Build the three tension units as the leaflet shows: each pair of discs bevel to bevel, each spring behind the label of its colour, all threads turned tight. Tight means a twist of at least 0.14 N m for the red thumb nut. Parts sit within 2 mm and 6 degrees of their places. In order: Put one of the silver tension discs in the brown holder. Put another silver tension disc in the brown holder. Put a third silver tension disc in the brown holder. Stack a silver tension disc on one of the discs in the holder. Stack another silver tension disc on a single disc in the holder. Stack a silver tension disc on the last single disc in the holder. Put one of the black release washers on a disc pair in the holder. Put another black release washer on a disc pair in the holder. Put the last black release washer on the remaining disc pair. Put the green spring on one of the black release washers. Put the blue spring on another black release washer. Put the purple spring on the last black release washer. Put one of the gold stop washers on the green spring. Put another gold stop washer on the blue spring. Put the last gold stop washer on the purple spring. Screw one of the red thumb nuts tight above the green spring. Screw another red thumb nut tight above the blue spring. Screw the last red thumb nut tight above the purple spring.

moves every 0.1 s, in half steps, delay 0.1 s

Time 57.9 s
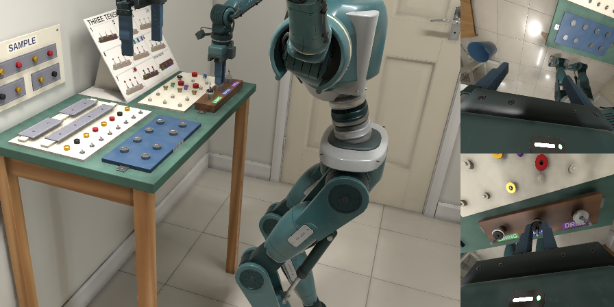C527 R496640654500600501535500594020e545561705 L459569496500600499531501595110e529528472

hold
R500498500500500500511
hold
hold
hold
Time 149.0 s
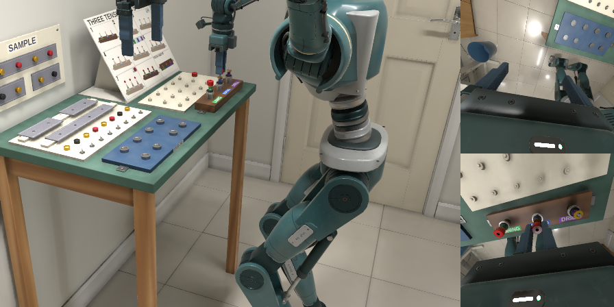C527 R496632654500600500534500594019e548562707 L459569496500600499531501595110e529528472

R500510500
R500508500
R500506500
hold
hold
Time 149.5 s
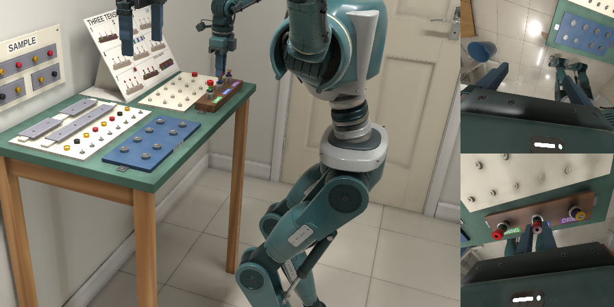C527 R496634654500600500534500594019e547563707 L459569496500600499531501595110e529528472

R500500500
hold
R500500500500508500500
R500500500500544500500
R500500500500584500500
R500500500500604500500e500490498
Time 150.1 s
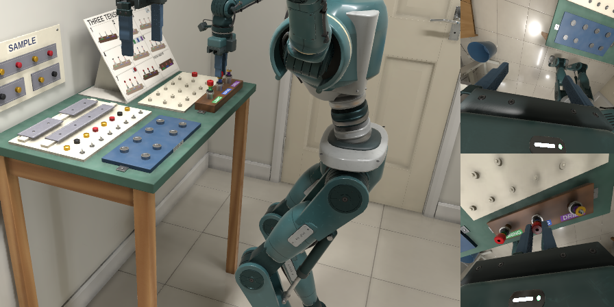C527 R496634654500600500553500585019e547563707 L459569496500600499531501595110e529528472

R500500500500608500500
R500500500500608500500
R500500500500610500500
R500500500500610500500e500490498
R502500500500610500500
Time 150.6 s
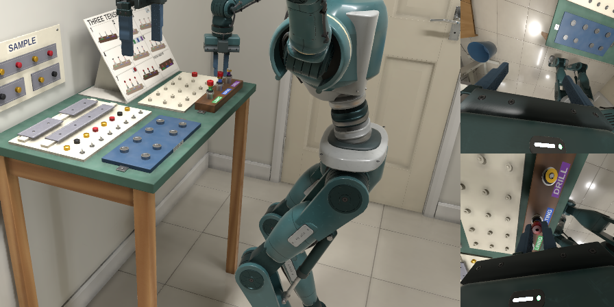C527 R496634654500600500600500502019e547562706 L459569496500600499531501595110e529528472

R502500500500608500500
R502500500500608500500
R502500500500610500500e500490498
R502500500500610500500
R502500500500608500500
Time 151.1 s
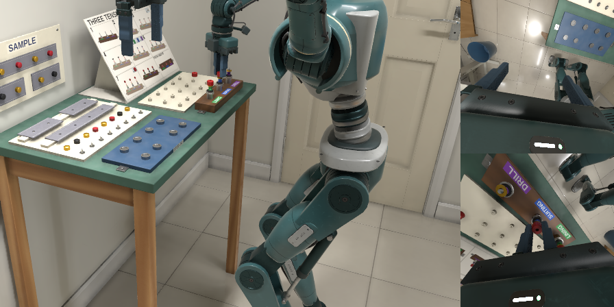C527 R496634654500600500557500418019e547560706 L459569496500600499531501595110e529528472

R502500500500608500500e500492498
R502500500500610500500
R502500500500610500500
R502500500500610500500e498490496
R502500500500610500500
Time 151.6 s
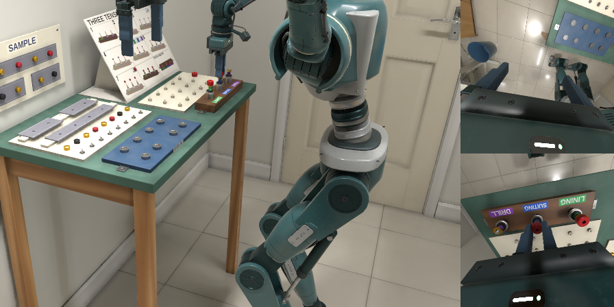C527 R496634654500600500462500407019e547558705 L459569496500600499531501595110e529528472

R502500498500608500500
R502500498500608500500e498490496
R502500498500610500500
R502500498500610500500
R502500498500608500500e500486496
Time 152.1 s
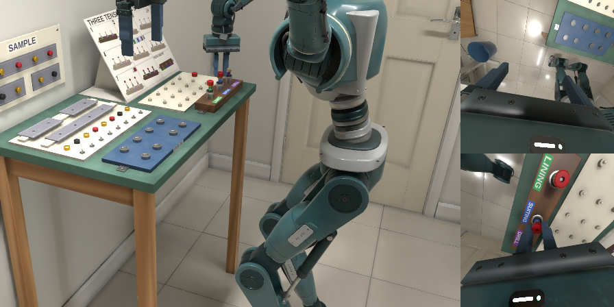C527 R496634654500600501402500482019e547556704 L459569496500600499531501595110e529528472

R502500498500602500500
R502500498500566500500
hold
hold
hold
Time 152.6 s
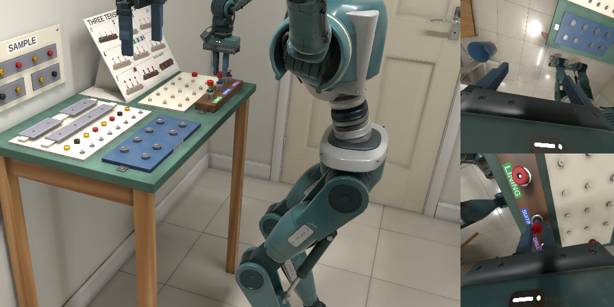C527 R496634654500600501408500539019e546554703 L459569496500600499531501595110e529528472

R500500498500494500510
R500500498500482500509
R500500500500444500500
R500500500500408500500
R500500500498390500500e504506504
R500500500500386500500
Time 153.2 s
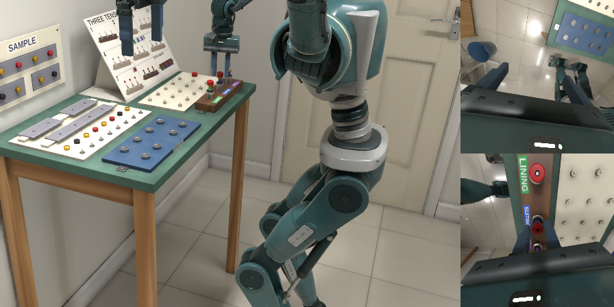C527 R496634654500600501400500503028e546555704 L459569496500600499531501595110e529528472

R500500500500386500500
R500500500500386500500
R500500502500384500500
R500500500500384500500e502502502
R500500500500386500500
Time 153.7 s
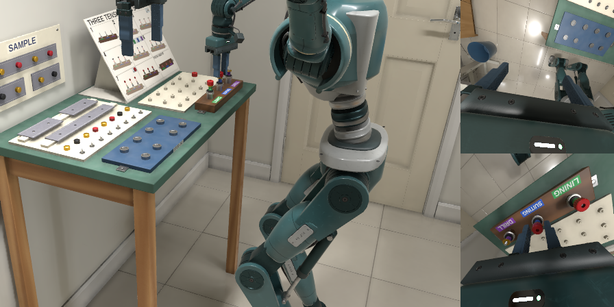C527 R496634654500600500447500415028e547558705 L459569496500600499531501595110e529528472

R500500500500386500500
R500500500500386500500
R500500500500386500500e500508502
R500500500500386500500
R500500500500384500500
